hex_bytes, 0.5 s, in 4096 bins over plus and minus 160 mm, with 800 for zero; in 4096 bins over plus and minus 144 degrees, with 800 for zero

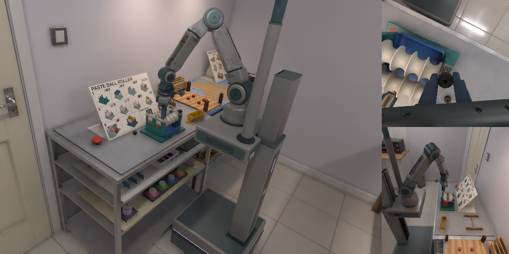R -71 640 1265, 0 100 0, -11 0 -99, 25. Base. Camera 804, 6 48 88, 99 -12 0

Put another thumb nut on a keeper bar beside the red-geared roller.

806809893800800800FCF800800800
